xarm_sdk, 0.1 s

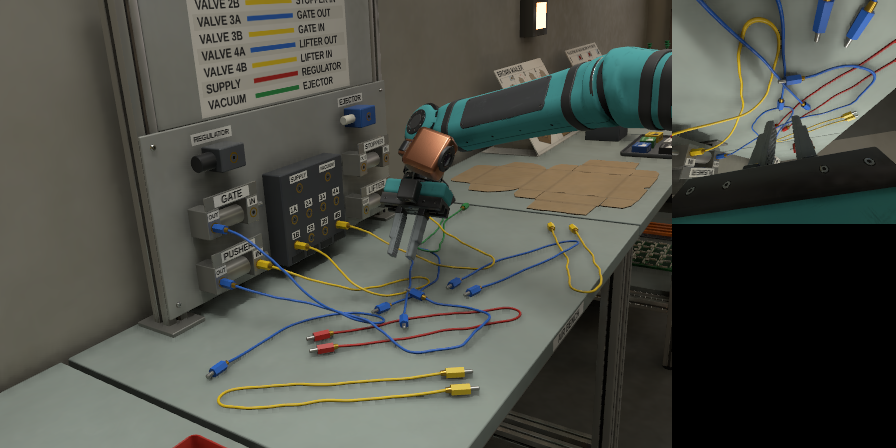R 678 267 86, -38 51 -77, -79 -61 -1, 23. Camera -236 702 472, 90 -31 -31, -35 -93 -7
arm.set_servo_cartesian([677.9, 267.2, 86.1, -179.3, 39.3, -51.7])
arm.set_gripper_position(176)

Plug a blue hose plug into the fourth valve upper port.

arm.set_servo_cartesian([613.3, 301.6, 74.4, -180.4, 38.6, -34.2])
